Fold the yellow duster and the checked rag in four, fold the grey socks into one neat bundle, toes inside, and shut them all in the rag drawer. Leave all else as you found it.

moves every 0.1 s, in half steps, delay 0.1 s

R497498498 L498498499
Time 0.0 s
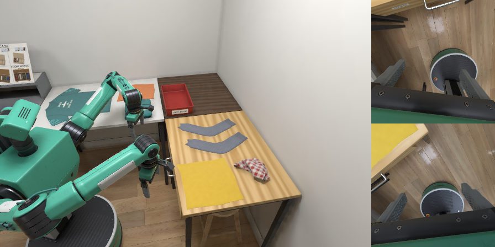C537 R465690397500600500476500403110e392649341 L433695490499600499477499403110e388656569

R497496498 L497496498
R498492499e503496502 L497492498e501492498
R498484499e503488502 L498484499e503486500
R497478498e503482502 L497476500e503478500
R497472498e503476502 L496472499e501472498
R497464500e502470504 L497464498e502466497
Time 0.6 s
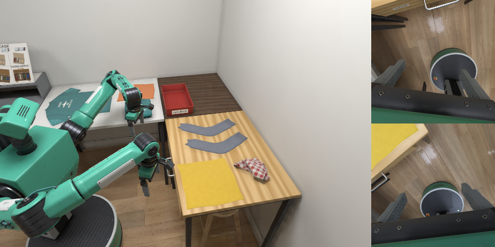C537 R465686397500600500476499403110e392645341 L433691490499600499477499403110e388652569

R497458500e502464504 L498458499e504462498
R497452498e502460504 L498452499e504458498
R497448498e502458504 L497448498e502454497
R497448498e503458507 L497448498e502454497
R498456499e504462505 L498454499e502458497
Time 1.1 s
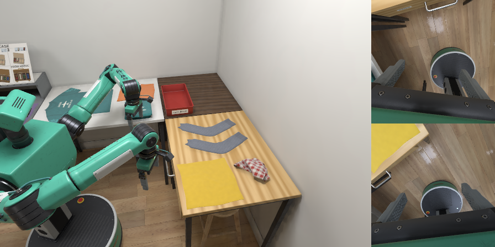C537 R465674397500600500476499403110e392633341 L433679489499600499477499403110e388640568

R498456499e504462505 L498456499e502458497
R498456499e503462502 L498456499e502458497
R497456498e503462502 L497456498e503458500
R497458498e503462502 L497456498e503458500
R497456498e502460504 L497456498e501458498
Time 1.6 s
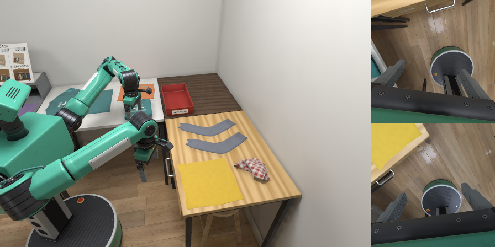C537 R465663397500600500476499403110e392624341 L433668490499600499477499403110e388631568

R496458499e502462504 L497458500e501460498
R496460499e503464502 L497460500e503460500
R498458499e503462502 L497456498e504458498
R498458499e503462502 L497456498e504456498
R497456498e503460502 L497456498e502456497
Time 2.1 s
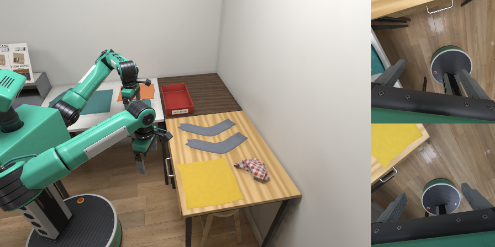C537 R465651397500600500476499403110e392610341 L433656490499600499477499403110e388617568

R497456498e503460502 L498456499e502456497
R497454498e502460504 L497454498e502456497
R497456498e502462504 L497456498e502458497
R497458498e504464505 L497458498e504460498
R497460498e505464504 L498458499e504460498
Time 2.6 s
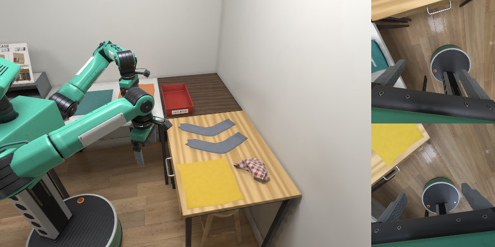C537 R465640397500600500476499403110e392601341 L433645489499600499477499403110e388608568

R497460500e505462504 L498458499e503460500
R496456499e503460502 L496456499e503458500
R497454498e502460504 L496454499e501456498
R497456498e502462504 L497456498e502458497
R497460498e505464504 L497460498e504460498
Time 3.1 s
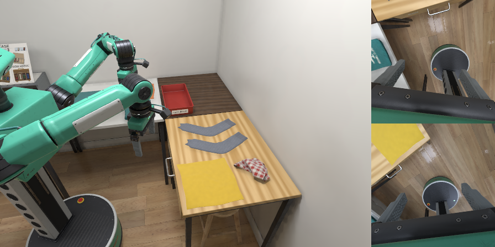C537 R465628397500600500476499403110e392587341 L433633490499600499477499403110e388594568

R497456498e505462504 L497456498e504456498
R497454498e504460505 L497454498e502454497
R496456499e504462505 L497456498e502458497
R496458499e504464505 L497458498e504460498
R497460498e505464504 L498458499e504460498
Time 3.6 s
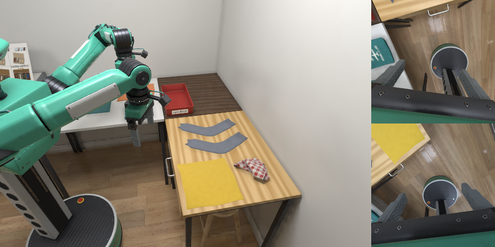C537 R465618397500600500476499403110e392578341 L433623489499600499477499403110e388585568

R497458498e505462504 L498458499e504458498
R497456498e504460505 L496456499e503456500
R497452498e504458505 L496452499e502456497
R497454498e504460505 L497454498e502456497
R496458499e504462505 L497458498e504458498
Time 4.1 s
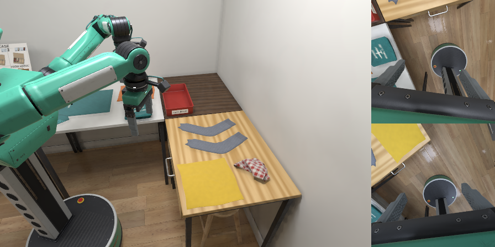C537 R465606397500600499476499403110e392567341 L434611490499600499477499403110e388574569

R497462498e505464504 L497460498e504460498
R497464498e504466501 L497464498e503460500
R497470498e504470501 L497472498e503464500
R497478498e503478502 L496478499e503476500
R497486498e504490505 L496484499e504486498
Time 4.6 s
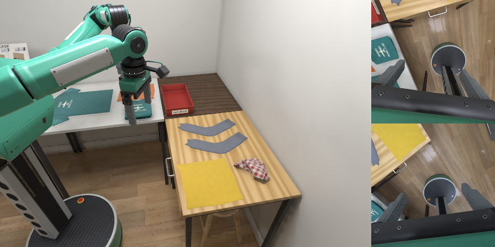C537 R465596397500600500476499403110e392555340 L433601490499600499477499403110e388562569

hold
hold
hold
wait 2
R494498501
R497502508506500499500
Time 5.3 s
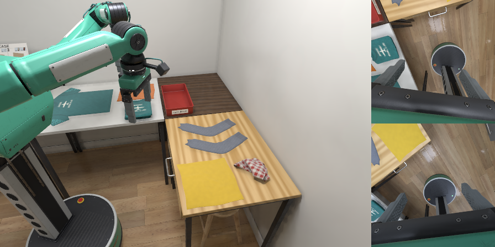C537 R465595397500600500476499403110e392554340 L433600490499600499477499403110e388562569

R499506519512500501500
R500512527516502502500
R498518540523502502500e511520498
R497522552530504502500e512526494
R497520562536506504500e516534495
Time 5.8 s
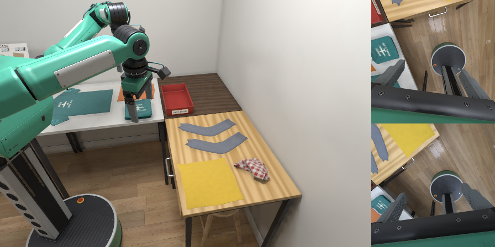C537 R466599405498599514475514404110e394559339 L434600490499600499477499403110e388562569

R496516571543508506500e519542491
R496510581549510508500e518548488
R495504585553514512500e520554490
R495494588558518515500e518562486
R498482585563522519500e518564486
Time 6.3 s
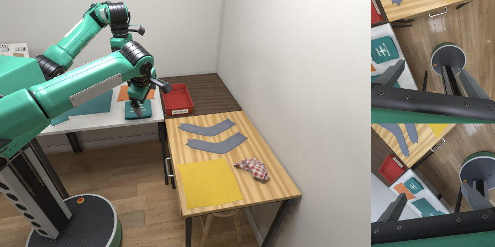C537 R465602424495586550465546418110e397568336 L433600490499600499477499403110e388561569

R503468578568526525500e516570485
R511456567571530532500e515580483
R520446554572534537500e512584484
R530438534573538543500e509580484
R535432516570540546500e503578482 L497498498
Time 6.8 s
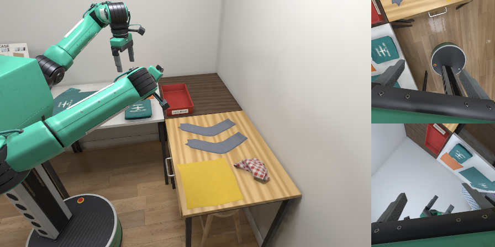C537 R468593445498539592434569469110e401586332 L433600490499600499477499403110e387561569

R536426501566538545500e501568486
R529422491562536545500e498552486
R519422484556536543500e492534480
R510424480549534541500
R503430475544530542500
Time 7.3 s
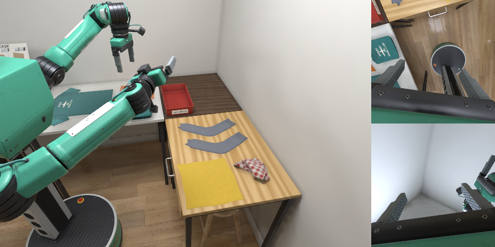C537 R478572445530484594411530534110e399601325 L434600490499600499477499403110e387561569

R501444468542528545500
R498456462540530547500
R494474456538530547500
R494492451536528549500e491520481
R499518443534530552500e492530487
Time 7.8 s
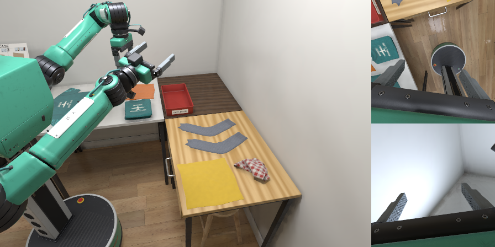C537 R478561437561473575421480557110e397602320 L433600490499600499477499403110e388562569

R513552431529534558500e491536486
R527588418525536565500e491538489
R534626409521538570500e488548486
R528654407516540573500e489556492
R508672407512538578500e486558492
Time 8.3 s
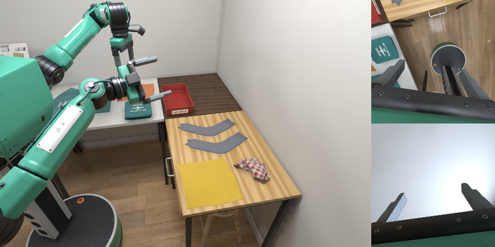C537 R484580418589501545468430564110e393612315 L433600490499600499477499403110e388562569

R488692405513538581500e478568486
R471708397519542583500e472576487
R455714398521546580500e465582487
R446702404520546571500e459578485
R435684416517546565500e458572487
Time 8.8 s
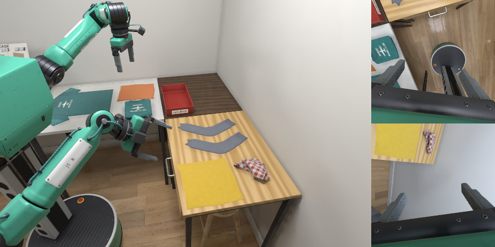C537 R479638389573566516555429544110e384636310 L433600490499600499477499403110e388561569

R426664424515546558500e458566489
R419646434511542553500e457560491
R417630440508538550500e459552492
R418614450504536545500e462546495
R420598457503532540500e464540496
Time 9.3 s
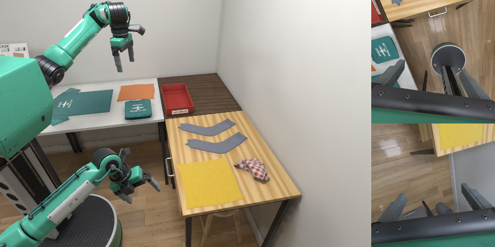C537 R459680371535594505593465507110e371652307 L433600490499600499477499403110e388562569

R425580463501528536500e468534497
R432564468499522532500e472528497
R440552474498518526500
R451540479499516519500
R462530485499512514500
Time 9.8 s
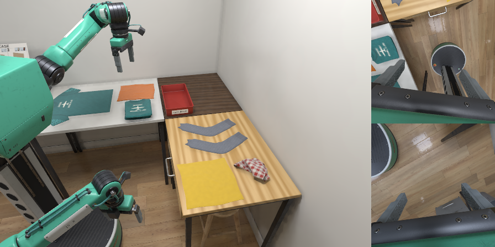C537 R441699362506600501599494484110e363659305 L433600489499600499477499403110e388562569

R474518491499508512500
R485508497
hold
hold
R498498499
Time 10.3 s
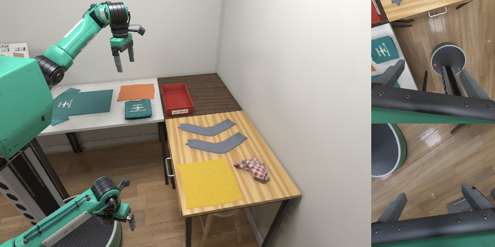C537 R436703361500600500598500479110e362660305 L433600489499600499477499403110e388562569

hold
R497498498
hold
R497496498
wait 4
B504500502
B511499506
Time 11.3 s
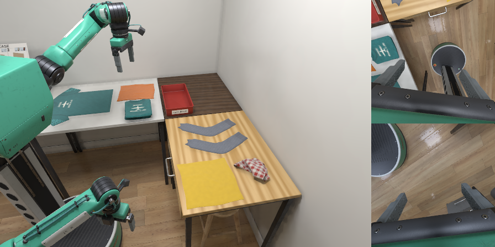C537 R437703361500600500598500480110e362660305 L433600490499600499477499403110e388562569

B518499510
B524499513
B530499516
B536498519
B541498522
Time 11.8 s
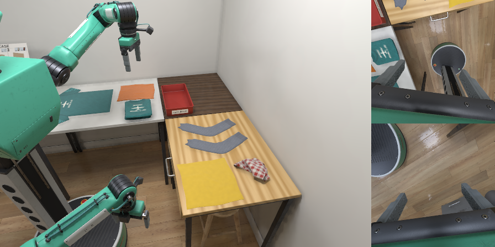C537 R454703364500600500599500485110e383660304 L444600492499600499482499402110e394561569

B545498525
B549499527
B553498529
B556498530
B558498531
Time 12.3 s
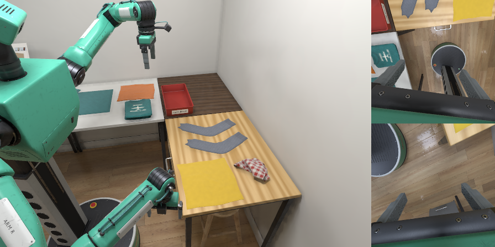C537 R484703371500600500600500494110e414660305 L462600498499600499491499400110e404561570

B560498532
B560498533
B559499532
B558498531
B556498531
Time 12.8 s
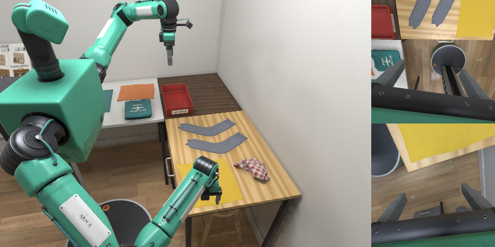C537 R525703387500600500600500507110e469660313 L487600510499600499504499400110e421562574

B554498530
B551498527
B547498525
B542499523
R496498499 B536499520
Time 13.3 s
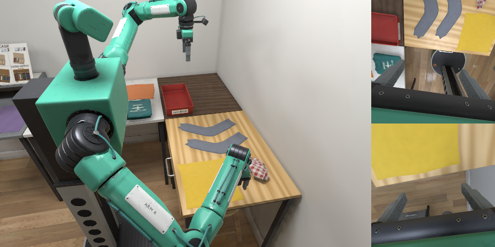C537 R553703401500600500599500517110e500660321 L503600520499600499514499401110e430562577

B531499517
B525499514
B519499510
B512499507
B506499503
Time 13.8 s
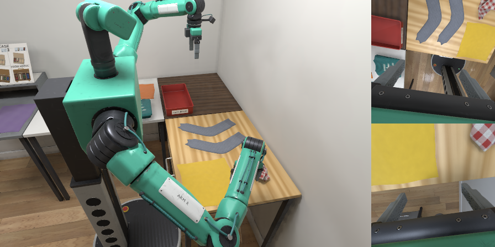C537 R568703411500600500598500522110e522660329 L512600527500600499519499402110e436562580

hold
hold
hold
hold
hold
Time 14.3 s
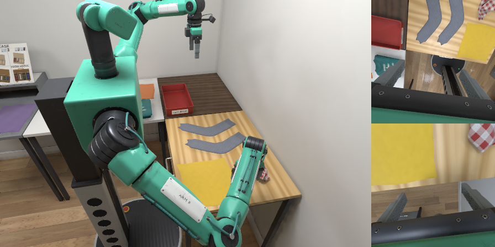C537 R568703411500600500598500522110e524660329 L512600527500600499519499402110e437562580

hold
hold
hold
R498500499500500500497 L505518486500508500497
R498504499500500500488 L516544475500518500488
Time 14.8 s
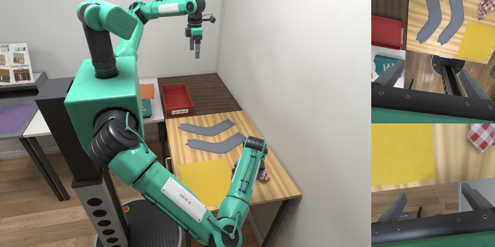C537 R568703411500600500598500522110e524660329 L512600527500600499519499402110e437562580

R500508500 L531576461500528500500
R499510502500500500492 L540600448501538498480e564498487
R497512500 L543612440501544498500e576498481
R496512499500500500492 L543614437500546500492e588506477
R496510499 L542614439500544500500e593514474
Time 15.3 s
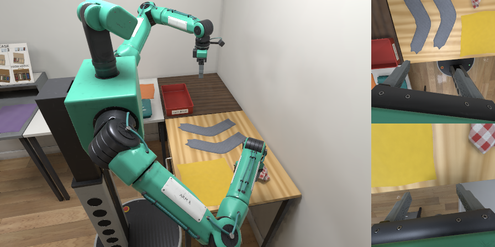C537 R568706411500600500598500522082e523661330 L522625514499600500486500401082e451562577

R497510500500500500492 L542614439500544497492e597518469
R497512500 L542614439500546497500e600528464
R496510502501500498492 L542614439500546497492e602536458
R498510503 L543616440500544497500e601540450
R499510502500500500491 L545616438500544500491
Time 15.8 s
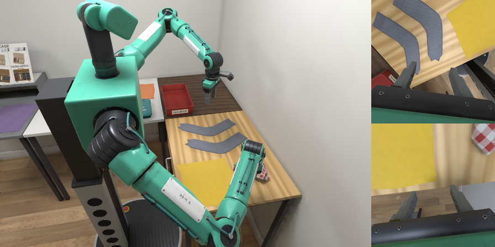C537 R568709412500600500598500522066e523662330 L533656498499600500447500415066e477568568

R497510500 L543614440500546500500
R497510500500500500492 L543614440500546497492e589564439
R496510502 L542614439500544497500e584566432
R496510502500500500492 L542614439500544497492e575578434
R497510500 L543616440500544497500e568586430
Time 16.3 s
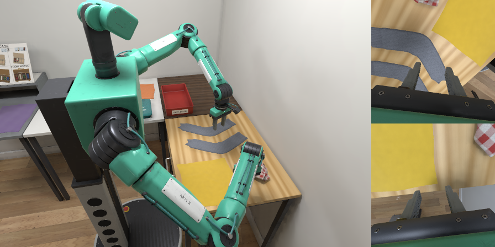C537 R568712413500600500598500522041e522663331 L545688482499600500417499444041e502583552

R499512502501500498494 L544614443500544497494e561582423
R499520502 L536608450501540498500
R497528500500500500500 L529598460501532498500
R496542502 L518586476498518499500
R496552502 L507570493e501574488
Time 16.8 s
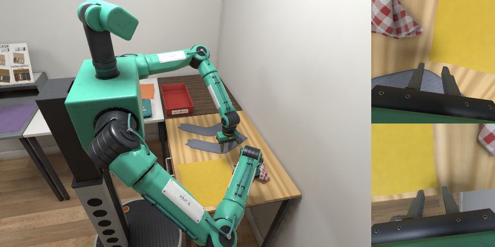C537 R568719413500600500598500522035e521665332 L555717469499600500403499477035e516605534

R497544500 L502550501500502497500e496562495
R497530500 L499534502
R497514500 L500516500
hold
R500498500
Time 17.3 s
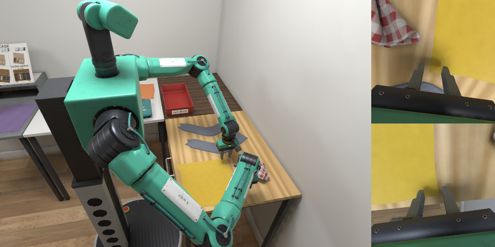C537 R568728413500600500598500522035e519667333 L555728468500600500402500478035e516617532

hold
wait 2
R497498500 L496498502
R498498503 L496496502
hold
hold
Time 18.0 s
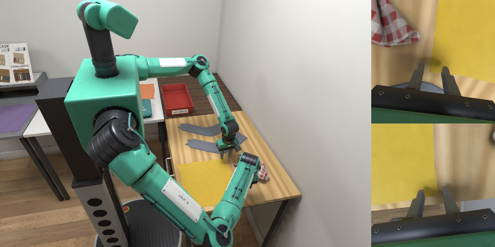C537 R568728413500600500598500522035e519667334 L555728469500600500402500478035e516616532

hold
R497510498 L494512501500498500500
R498532496500498500500 L492536504
R499542494500496500500 L491546506500498500500
R500532497 L492534504500498500500
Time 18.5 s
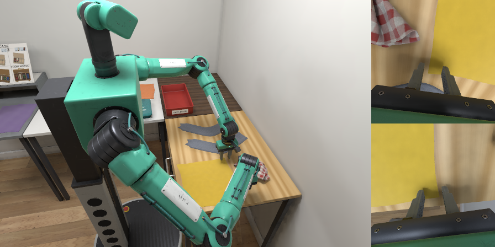C537 R568731413500600500597500523035e518668334 L555731469500600500403500477035e516619532

R498518499 L496518502
R498516499
R497510498 L494510501
R492508497 L493508500
R490508497500500500492 L488508499500500500492
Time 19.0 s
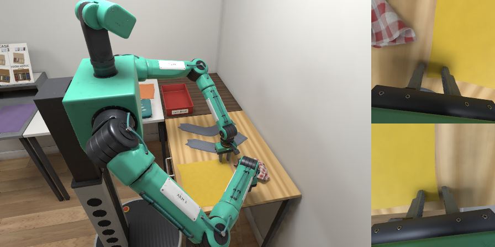C537 R568734413500600500597500524035e518669335 L554735469500600500403500476034e515622531

R485506497 L484506498
R484506495501500498483 L486504499501500498490
R488504496 L488504499
R490504497500500500491 L491504499501500498492
R490504497500500500491 L487504498500500500492
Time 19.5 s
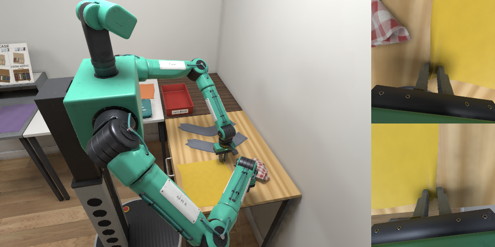C537 R565734412500600500597500524009e516669333 L551735469500600500403500476009e515622532

R491504499500500500495 L490504500500500500495
hold
R494504498
hold
hold
hold
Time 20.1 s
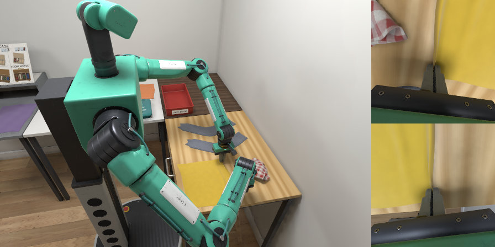C537 R564734412500600500597500524002e516669332 L550735468500600500403500476003e515622532

R493492500501502496500 L492490501499500494500
R487476498501502488500 L487474501501500488500
R478452496502500480500 L480452498502500480500
R467438494503500475500 L468436497504500474500
R455436494503500472500 L455436494506500472500
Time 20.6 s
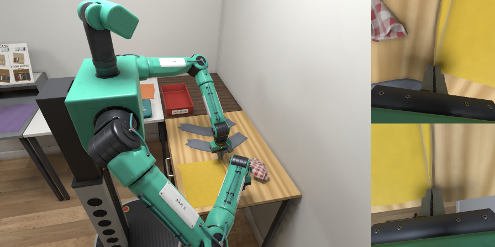C537 R560725411513599502596487523002e513668325 L546726468514599501404514477003e514614536

R446444493503500472500 L447444494504500474500
R439456493503500475500 L439454493504500474500
R433464491503500475500 L431462492505500476500
R427474489503500475500 L427474489505500476500e500514500
R424480489502500477500 L425482488503500475500
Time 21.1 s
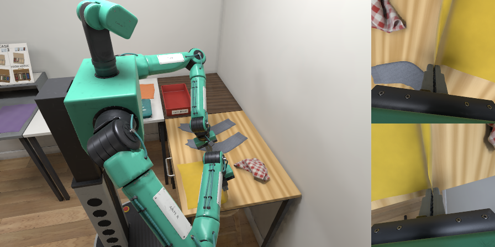C537 R543713409537593505590463522002e505668314 L529714466536593505410537478003e512612540

R424492489502500477500 L422492488503500475500e491564499
R425502490503500475500 L424500489505500476500e489580495
R425514490503500475500 L424512492506500475500e488592482
R425522490503502475500 L427522492504500474500e478604482
R433534491504502478500 L433534491503500475500e467612484
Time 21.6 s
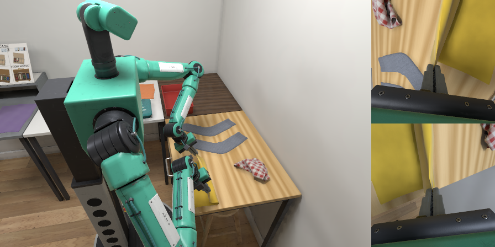C537 R523715406557582508580443520002e492673309 L509715463557582508421557479003e509634538

R440542491502500480500 L439546493504500481500e453614486
R453552493502498484500 L450554494503500485500e442606498
R464556496501498491500 L464558496501500491500e436590506
R478546499501500496500 L478546499501500496500e449560510
R488528499501500498518 L490528500501500498518e469532509
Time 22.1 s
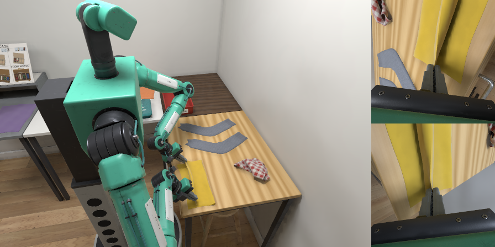C537 R511728404566574509572433519002e482677307 L498728461566574510428567480003e495660537

R496512499500500500500 L494512501
hold
hold
hold
hold
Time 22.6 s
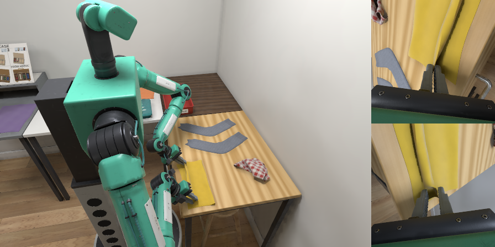C537 R511730404566574509572433519020e481677307 L497730461566574510428567481021e493661537

hold
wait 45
R488498499 L491498499e489508505
R480496498 L480496498e478518506
R466488495 L464490496e467528508
R456478496 L454480496e457534511
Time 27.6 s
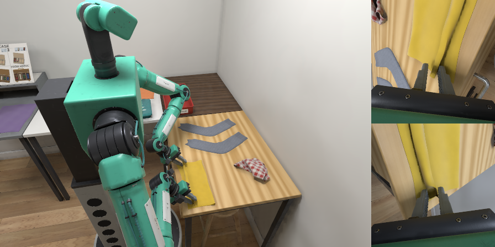C537 R509730404566574509572433519020e480677307 L496730460566574510428567481021e491663538

R462456502502504501500 L462456502499498502500e454528523
R479440512504512505503 L481436513498498503503e465504534
R513448534507526510500 L516438539497496510500
R545466554511540515504 L547450564494492518504
R564482571516550519500 L567462581494490523500
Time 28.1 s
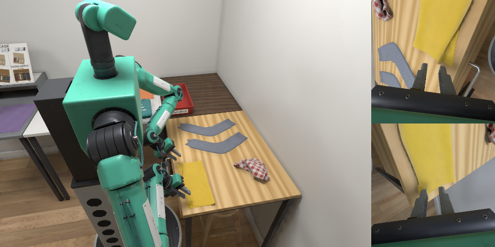C537 R503719406564577506576436510023e478682311 L490718463563577510426563479024e482665546

R570488578516554522503 L574468588492490524503e481388598
R570490578518556523500 L576470590491490526500
R571490576519556521503 L576470590491490526503
R568492576519556521500 L574470588491490526500
R562492572518552520500e522512620 L567470581492492524500
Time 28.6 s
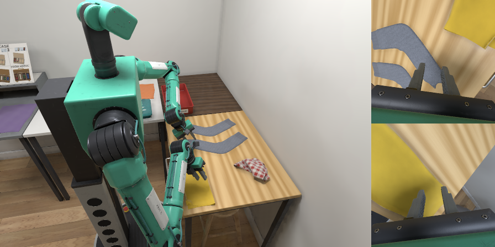C537 R523716426545589491580455460032e482696344 L510709487542590509416543467033e475637571

R537494544511532513500e547490558 L541480549495494514500
R513498512e567472496 L514490515
Re574464470
R497498493501500498500e574458470
Re573454474 L497500498
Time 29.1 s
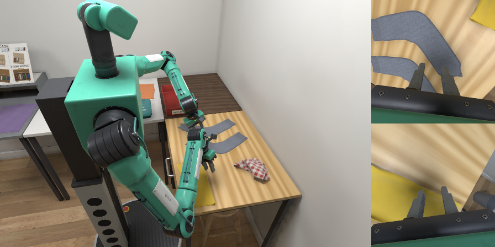C537 R531715437533594488571467438032e494693356 L520705498532595507413532462033e470627577

Re572450478
R500500497e570448482
Re569444486
Re569440490
R500498497e565436495
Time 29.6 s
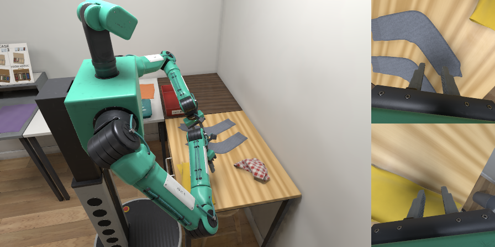C537 R531715437534593489571467438032e514679351 L520706498532594507413532462033e470627577

Re562434500
Re559432503
Re556430508
Re553426512
Re551424518
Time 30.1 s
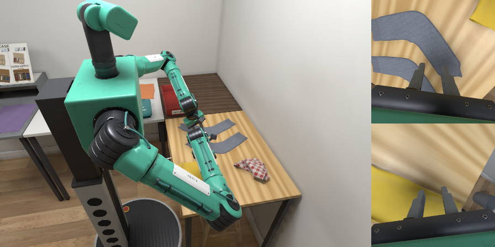C537 R531715437534593489571467438032e533657352 L520705498532594507413532462033e470627577

R500498497e548422522
R496498505502506504500e540426529 L500494507499500502500
R485500534509526511500e521464542 L506482546496496512500
R467504563514546518500e495518551 L509470583494492523500
R435510576518554523500e477554552 L498462602491490526500
